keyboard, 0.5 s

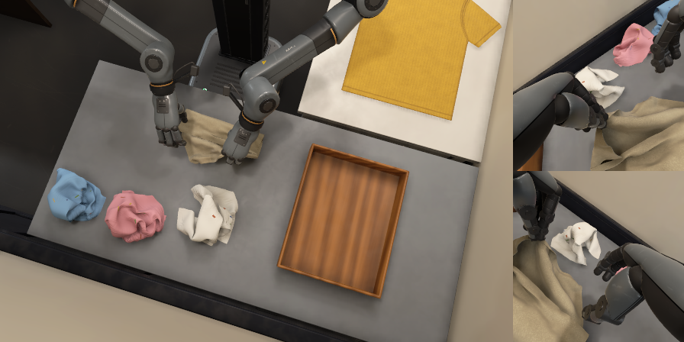R -217 1052 337, 15 98 -14, -11 -13 -99, 56, tips 17 11 124, 27 83 125, 6 83 124, -16 83 121. L -78 1053 275, -18 98 0, 38 7 92, 0, tips 15 -41 125, 24 -48 124, 6 -52 126, -13 -47 121. Base. Camera 1165, 0 98 20, 100 0 0

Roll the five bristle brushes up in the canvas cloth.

R> a2 f13 s16 i3 q7 x1 L> a7 f19 s27 i6 e5 l3
